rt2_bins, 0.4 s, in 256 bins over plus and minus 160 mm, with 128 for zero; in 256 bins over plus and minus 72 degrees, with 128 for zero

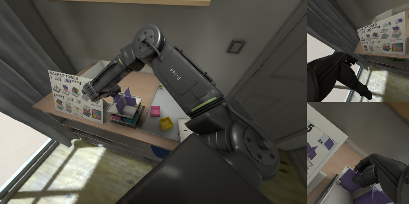R 614 -136 202, 20 -11 -97, 58 -79 20, 7, tips 13 30 104, 20 50 105, 5 49 105, -9 36 48, -18 35 43. L 504 265 367, 0 0 -100, -100 0 0, 81, tips 13 10 103, 18 -89 104, 3 -90 105, -11 -90 102, -24 -88 86. Base. Head -38 49. Camera 116 -47 646, 52 -40 -75, -61 -79 0

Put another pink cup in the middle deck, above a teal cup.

0 131 124 172 129 130 136 190 128 127 128 128 128 128 128 128 128 128 128 131 128 127 131 128 128 128 128 128 128 0 128 128 128 128 128 128 128 128 128 128 128 128 128 128 128 128 128 128 128 128
